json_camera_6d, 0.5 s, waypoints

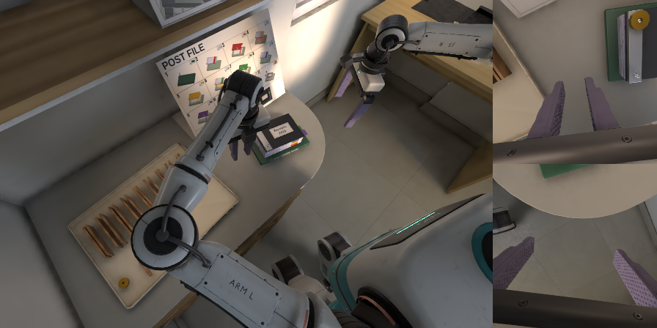R 327 -188 757, -4 45 89, -6 -89 45, 121. L -17 -33 677, -5 44 89, 89 -39 25, 32. Camera 1507, 5 -45 -89
{"right": {"position": [0.327, -0.188, 0.757], "rotation": [-0.997, 0.030, -0.066, -0.057, -0.891, 0.450], "gripper": 0.121}, "left": {"position": [-0.017, -0.033, 0.677], "rotation": [-0.462, -0.804, 0.373, 0.885, -0.394, 0.247], "gripper": 0.032}}

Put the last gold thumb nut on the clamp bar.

{"right": {"position": [0.327, -0.188, 0.757], "rotation": [-0.997, 0.031, -0.065, -0.057, -0.892, 0.449], "gripper": 0.121}, "left": {"position": [-0.093, 0.075, 0.618], "rotation": [-0.890, -0.425, 0.166, 0.453, -0.784, 0.425], "gripper": 0.037}}
